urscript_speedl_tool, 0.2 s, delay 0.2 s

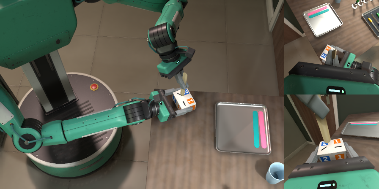R 120 1199 672, 89 25 38, 40 1 -92, 80. L 115 1092 672, 38 83 -40, -71 -1 -71, 1. Camera 1231, -3 86 50, 100 3 0

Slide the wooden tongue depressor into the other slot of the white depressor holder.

speedl(in_tool([0.000, 0.000, 0.000, 0.00, 0.00, 0.00]), a=5) # right
rq_move(93) # right
speedl(in_tool([-0.029, -0.016, 0.006, 0.18, 0.01, -0.30]), a=5) # left
rq_move(255) # left
